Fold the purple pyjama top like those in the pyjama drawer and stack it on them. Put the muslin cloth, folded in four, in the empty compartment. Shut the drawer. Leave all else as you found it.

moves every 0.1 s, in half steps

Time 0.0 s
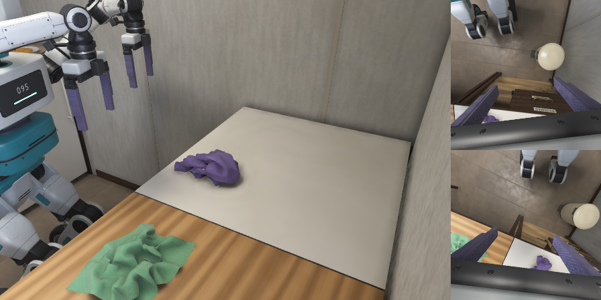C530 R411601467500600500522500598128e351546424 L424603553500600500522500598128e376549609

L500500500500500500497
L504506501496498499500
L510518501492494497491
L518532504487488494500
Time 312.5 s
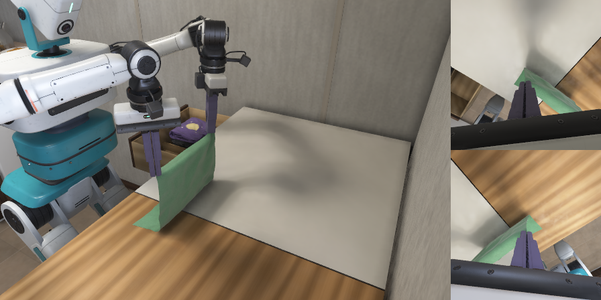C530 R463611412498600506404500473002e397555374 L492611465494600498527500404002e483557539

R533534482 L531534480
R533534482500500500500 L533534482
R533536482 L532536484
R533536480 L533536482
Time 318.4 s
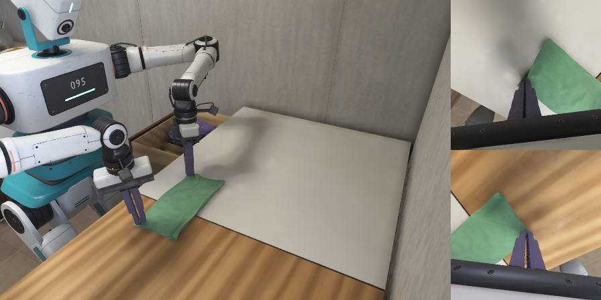C530 R446650417511599506406513468012e385573361 L473651470502599488530488405002e484574552

R496502499 L499500504
R494502499498500500507 L499500506500500500516
R492500497 L497500508
R492498497500500500511 L497498508500500500504
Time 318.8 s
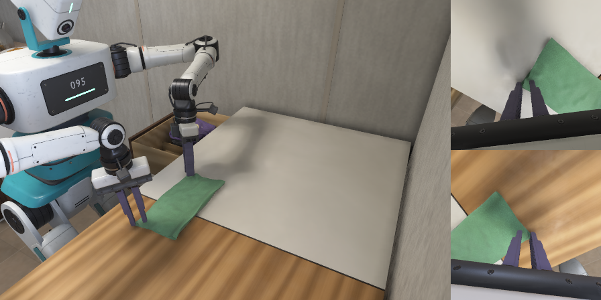C530 R445651416511599505406512468022e385573361 L473651472502599488530488405022e484575553

R494498497 L499498506
R496498498e496490499 L499498504
R496498499e498494500 L497498506
R494498499e494498497 L497498508
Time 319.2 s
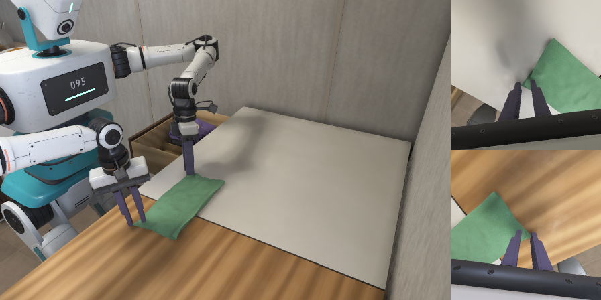C530 R444650416511599505406512468022e384572361 L473650473502599488530488405022e484574554

R486496496 L496496514
R481494493 L493494519
R480490495 L493490519
R484486496500500500503 L496486516500500500503
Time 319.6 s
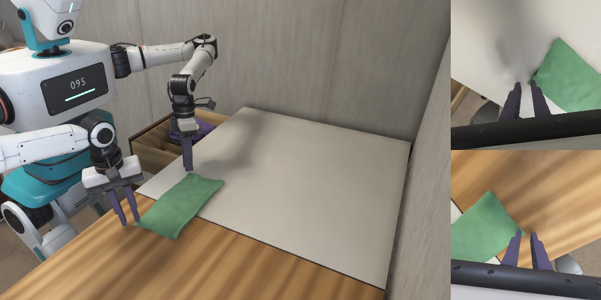C530 R440649415511599505406513468022e380571359 L471649477502599488530488406022e483574558

R490472497 L499472510
R494460497500500500504 L497460508500500500504
R496460499 L498460504e496474503
R498468500 L500468502e498480504
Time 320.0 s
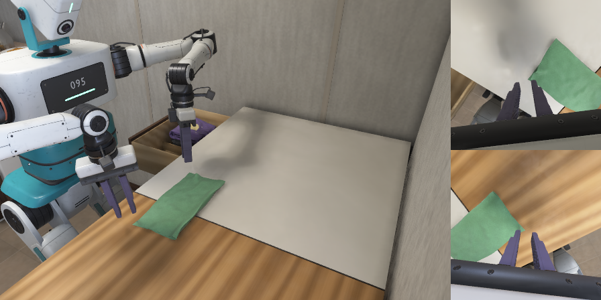C530 R439641415512599505406513468026e378568359 L471641478502599488530487406026e482570560

R500482500500500502500 L500482500e498488498
Le500500500
R500500500
hold
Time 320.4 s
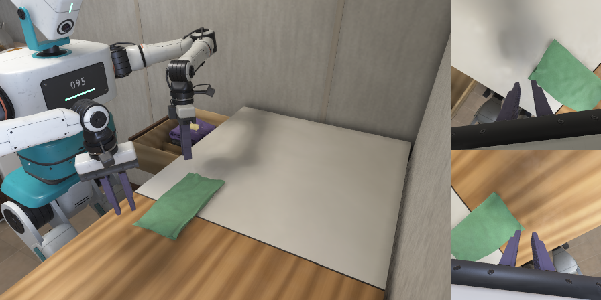C530 R439639415511599505406512468026e378567359 L471639478502599488530488406026e482570561

hold
hold
R508496515498494500500 L511498493502508502500
R518492533494486497503 L524494487501516504503
R532488550491478495500 L537492483503524506500
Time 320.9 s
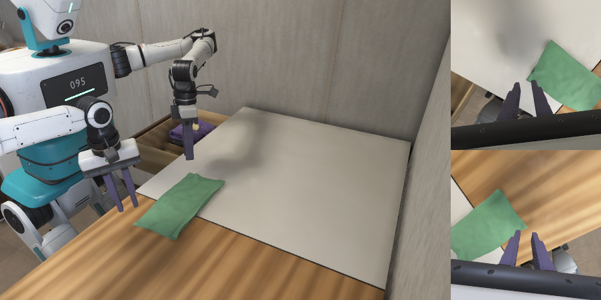C530 R441638418511599504408512463026e382566361 L473639477500599488525489404026e482570559

R538486561487474494500 L543492477503530506500
R542490568487472494500 L543492475505532509500
R543492570487470494500e573480558 L543494477505534509504
R543494570487470492500e569480563 L539496479503534506500
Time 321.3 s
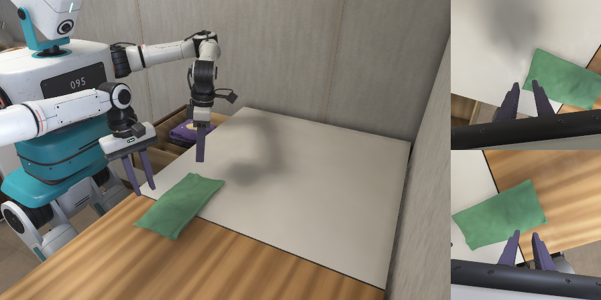C530 R450636432515599497418511444029e398562372 L483637472491599493502494400030e484570551

R543496572487470492500e564484567 L537500481503532506500
R545500574488472496500e563492573 L533502480503530506500
R549504577490474501503e561498578 L531502480503526506500
R552508583490476501500 L529506480501522506500
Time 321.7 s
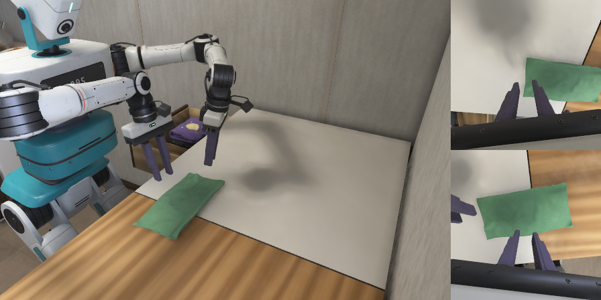C530 R460636448519598491432506427029e413560389 L490637467484599499480496402030e486571542

R556510586490476501500 L527510479501522506500
R554514580490474503500 L523514481501522506500
R550518569492474503500 L518516482501520504500
R538520553492478501500 L511518489501518504500
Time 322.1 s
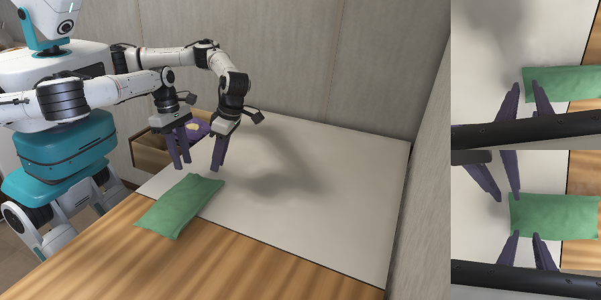C530 R471639466518597486447498415032e423563410 L495640463479598503465495407030e486573533

R525522538492480499500 L507520495499516504500
R515528522496488499500 L502524496500510502500
R510534513 L500528498
R505530507 L500528500
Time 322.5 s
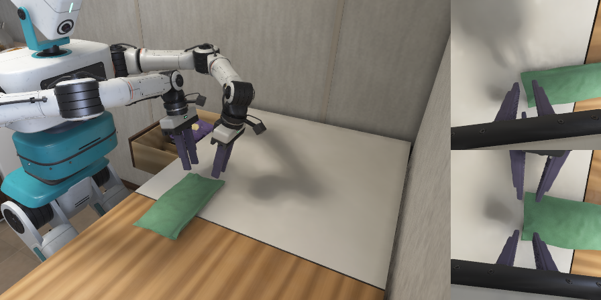C530 R475645472519597484455494411032e426566418 L496645462477597505457495410030e486576530

R502522502 L502522500
R500514500
L500504500
hold
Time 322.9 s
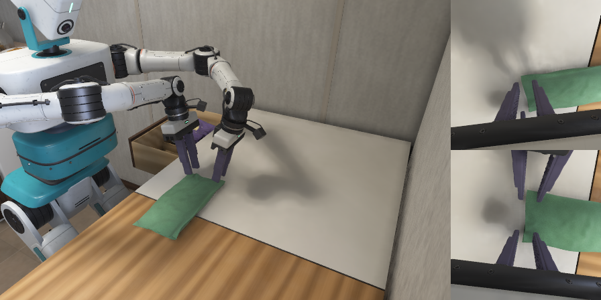C530 R475648472519597485455495411032e426568418 L496648462478597505458495410030e486578530

hold
R500502500 L500502500
R500506500 L500506500
R500510500 L498510500
R500512498 L498512498
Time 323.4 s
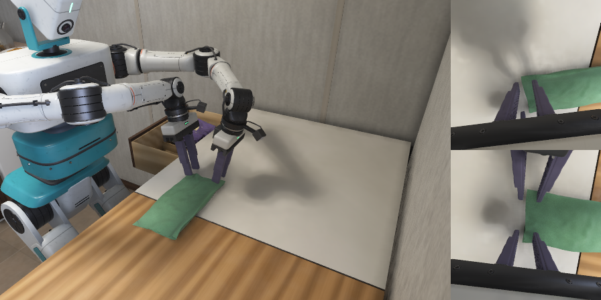C530 R475649472519597485455495411032e426569418 L496649462478597505458495410030e486578530

R498512498 L500512498
R498512498 L500512498
R500510500 L500510500
R500508500 L500508500
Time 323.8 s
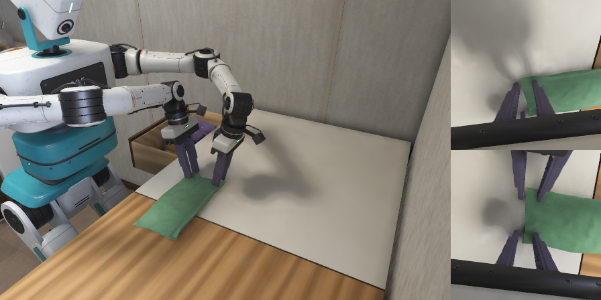C530 R475652472519597485455495411032e426570418 L496652462478597505458495410030e486579529

hold
hold
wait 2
R498502498500500500496 L500502498500500500497
R498502498500500500493 L499502496
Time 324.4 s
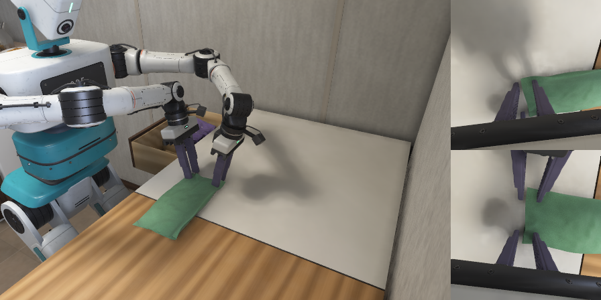C530 R475652472520597485455495411032e426570418 L496652462478597505458495410030e486580529

R499502496
R497502494500500502488 L499502494
L497502494498500502493
R499502496500500500497 L497502494498500502489
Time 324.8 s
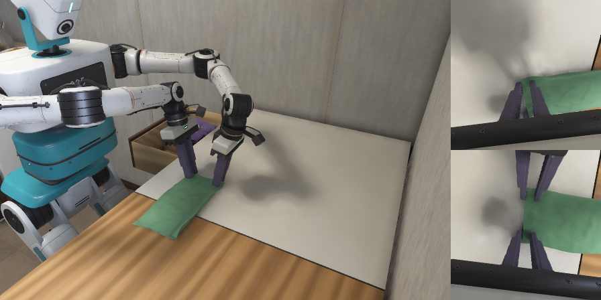C530 R475652471519597485455495411020e426570417 L496652461478597505458495409020e486580528

R499502496 L498502498500500500500
R499502496500500500496 L498502498500500500496
R499502496 L499502496
R499502496500500500497 L499502496500500500497
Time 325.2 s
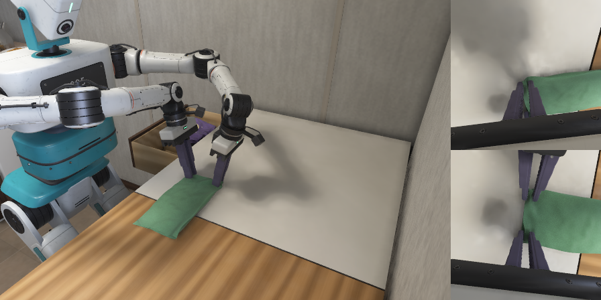C530 R474652470519597485455495411013e426570416 L495652461477597505458494409012e486580528

R499502496 L497502496
R499504496500500500497 L498502498500500500497
R499504496 L499502496
R499504496500500500495
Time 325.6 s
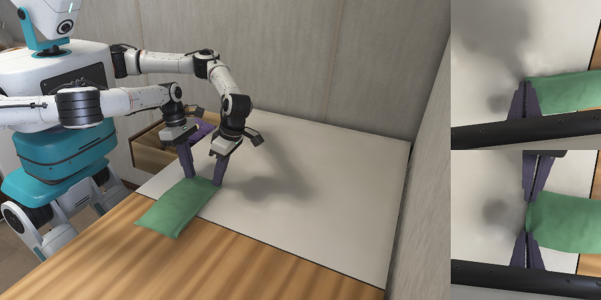C530 R474652469520597485455495411004e426569415 L495652460477597505458494409003e486580527

R497504496 L499502496
R497504496500500502500
hold
hold
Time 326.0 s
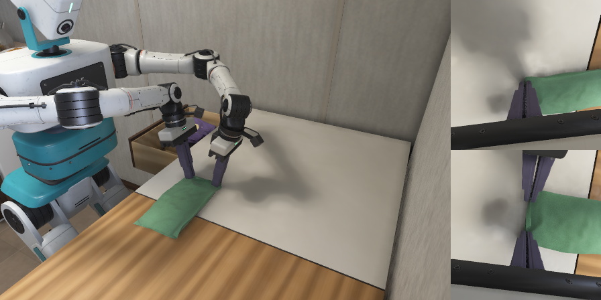C530 R474652469520597485455495411002e426569415 L494652459477597505458495409003e486580527

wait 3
R498494500 L500494498
R498484498 L499482496
R497474494 L497472494
R495468491 L497466490
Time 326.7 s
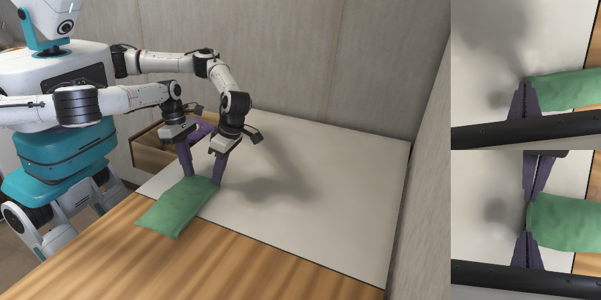C530 R473649468519597485455495411002e425568414 L494649459477597505458494409003e486578527

R493464489500500498500 L496464487500500498500
R492466487498500498500 L494464485
R492468485498500498500 L492466485499502496500
R492470485498500498500 L492470483
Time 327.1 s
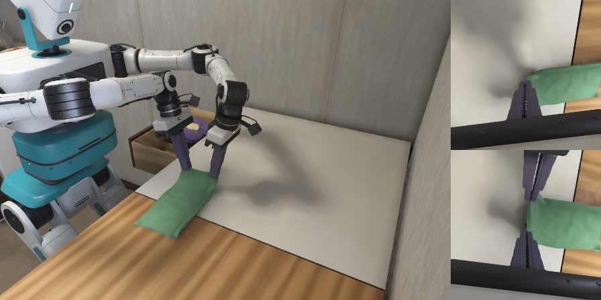C530 R472641465521596484456495411002e423563410 L493641455479598504457495410003e485575525

R492474485 L494476485498500498500
R494482487 L496482487
hold
hold
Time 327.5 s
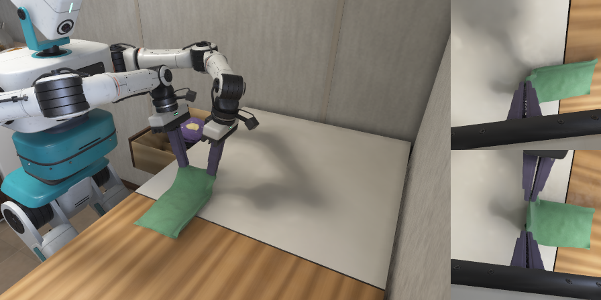C530 R471637462522596484455495411002e422560408 L491637453480598504457495410003e485573523

R500500500
L500500500
R500500500500500498500
hold
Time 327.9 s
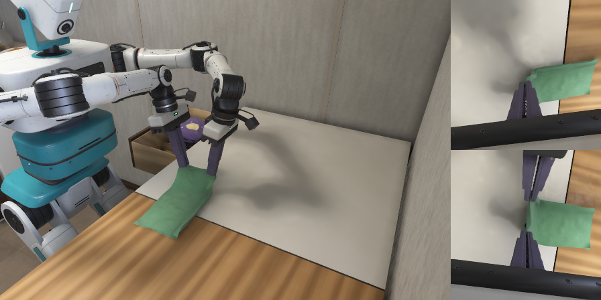C530 R471637462523596483455495411002e422560408 L491637453480598504457495410003e485573523

L500500500500500498500
hold
hold
R497492494 L499492496
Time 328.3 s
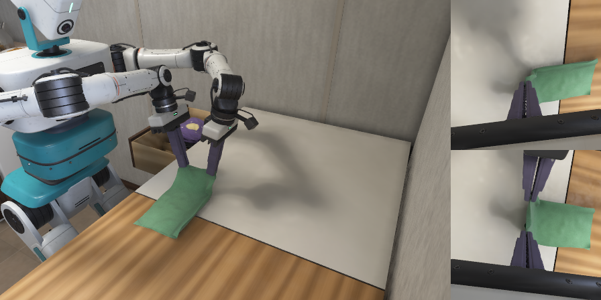C530 R471637462523596483455495411002e422560407 L491637453481598504457495410003e485573523

R494482487 L494482487
R491472479498500500500 L489472476498500498500
R485466472498500498500 L487466472e493476479
R484468468499500496500 L484468468498500498500
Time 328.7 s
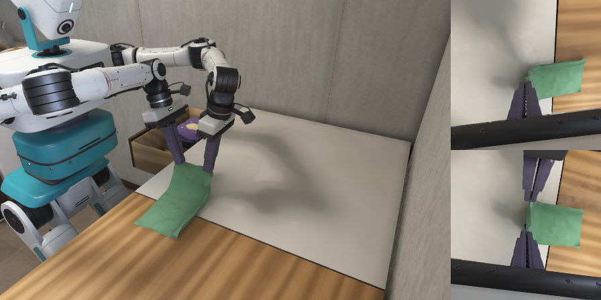C530 R468631457524595483456495411002e419557403 L489631448482598503457495410003e484569520

R482474465 L482474465499500496500
R481482463498500498500 L481480463499500496500
R481484461496502498500 L481484461499500496500
R479488459496502498500 L479488459497500496500
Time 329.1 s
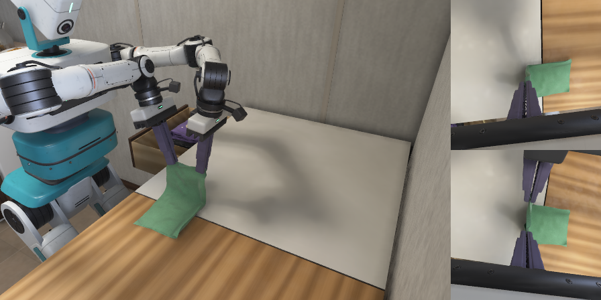C530 R464627449527594481455495411002e415553396 L485627440485599502457495410003e482566513

R477490459498500498500 L479490457
R477494459498500498500 L479494459498500498500
R477498459498500498500 L479498459499500496500
R479504459498500498500 L481504461499500496500
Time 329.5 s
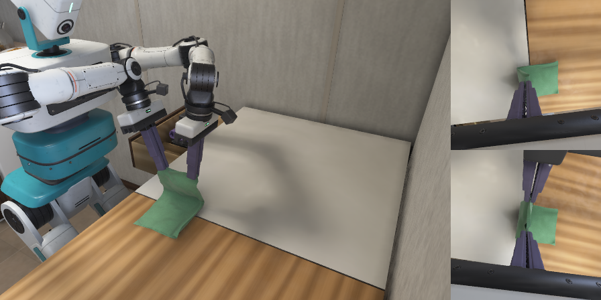C530 R459626440529594480455495411002e409552387 L480626431487599501457495410003e479565505

R479508461501500496500 L481510463499500496500
R479514463 L483514463
R480516465500500498500e472500470 L483516463501500496500
R482518467500500498500e475504475 L484518468501500496500
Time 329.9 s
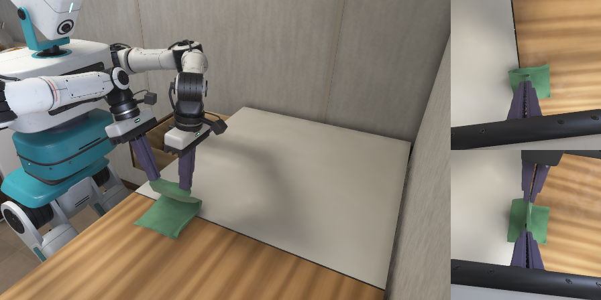C530 R455629432532593481455496411002e402553379 L476629423490599501457496410003e475566498

R484518470500500498500 L486518470
R485522472500500498500 L487520472501500496500
R485524474500498498500 L487524474
R485526476502498498500 L489526476501500496500
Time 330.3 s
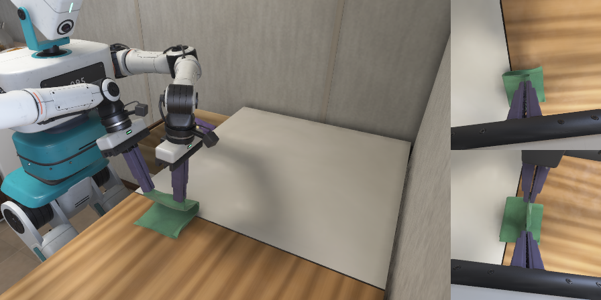C530 R452634426534592481456498410002e397556373 L473634417492600502457498410003e471568491

R489528478502500498500 L491528479
R490528481502500498500 L490528481500500498500
R490526481 L492526481502500496500
R490526483502498498500 L492526483
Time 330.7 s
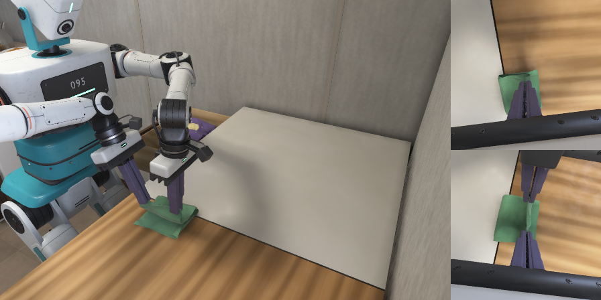C530 R450640422535592483456500410002e393560368 L471640413494600503457500410003e468571486

R492524485 L492526485502502498500
R494524487502498498500 L494524487502502498500
R493524489504498499500 L495522489502500496500
R495518491 L497518492
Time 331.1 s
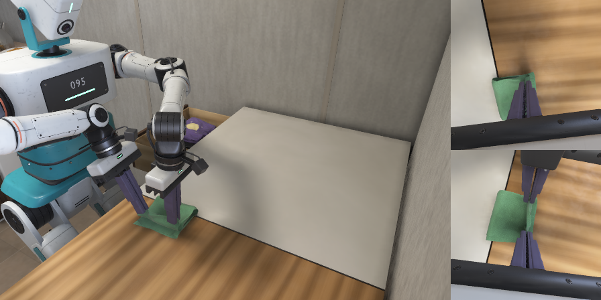C530 R448645419536592486458503409002e389564365 L469645410495600505456502410003e464574482

R497514496 L499514494502500498500
hold
hold
L500500500
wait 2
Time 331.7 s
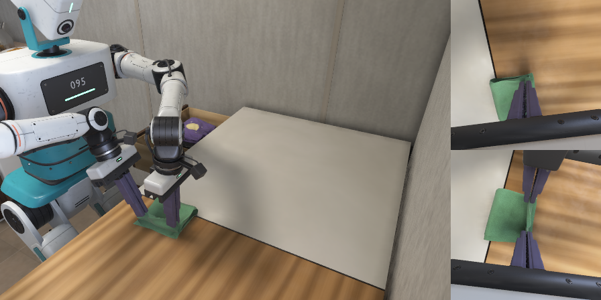C530 R448646418536592486458503409002e388565364 L469646410496600506456503410003e463575480

hold
R502504502 L502504502
R501508504498500500500e511496507 L501510504498500500500
R501512504496502499500 L501516504496500499500
R501512504496502499500 L502518502496500499500
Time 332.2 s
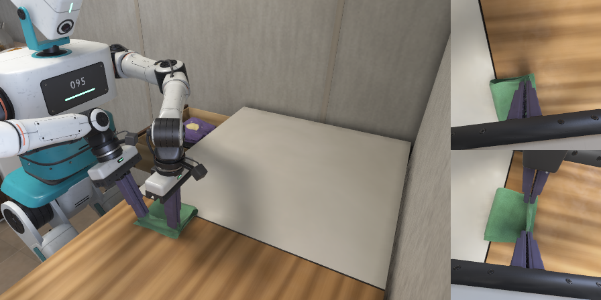C530 R448648419536592484457501410002e391565366 L469648410496600504456502410003e464576482

R500512502 L502512500496500499500
R500506500498502500510 L502506498496500501507
R498502500498502500508 L500502498
R496502498500500500515 L501502496500500500514
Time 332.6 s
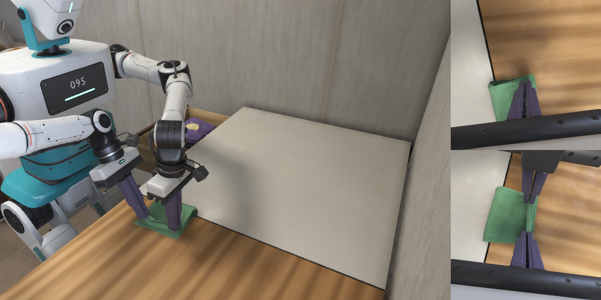C530 R448649419537591482456500410002e392566367 L470650410495600502456500410003e466577483

R495502493 L499500494
R495500491500500500516 L497500492500500500519
R499498494 L495500493
R499498496 L497500496
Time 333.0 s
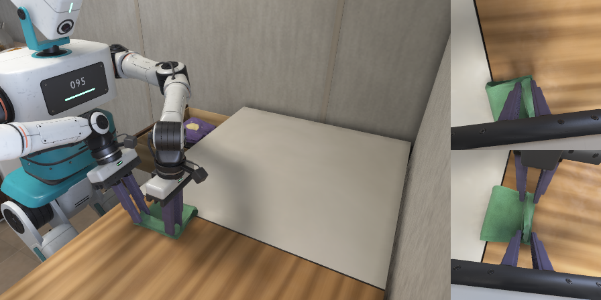C530 R448649418537591482456500410022e391566366 L469650409495600502456500410022e464577482

R499498496 L497498496
R497498494498500500500 L497498494498500498500
R494496485496502499500 L494496485494500497500
R491496479494502499500 L490496481492500497500
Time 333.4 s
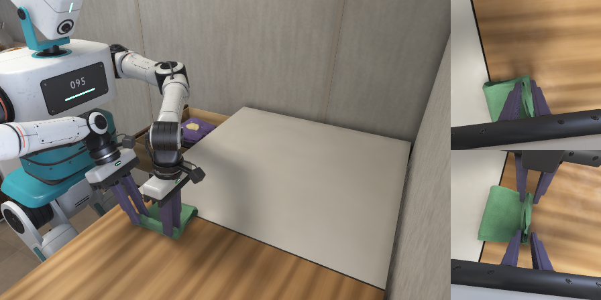C530 R447649416537591481456499410022e390566365 L468649407496600500456499410022e464577481

R490494481492502499500 L490492481490500497500
R492488485494502499503 L492488485492500497503
R497476494496502499500 L497476492
R499464496498502500504 L499464496500500500504
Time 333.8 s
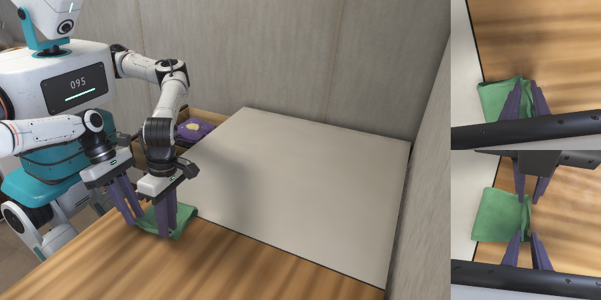C530 R445646413537590476455495411022e388564364 L467646404498600495456495410022e464575482

R500464500e492474501 L500464500
R500470500e490474501 L500470500
R500484500e496488501 L500482500
R500494500
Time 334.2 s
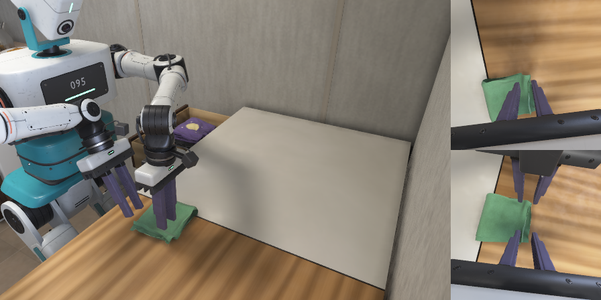C530 R445639413537590476454495411026e386560365 L467640403498600496456495410026e464572482

hold
hold
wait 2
R508500515502500502500 L506500513501500504500
R516498532503502506504 L512500530503502506504
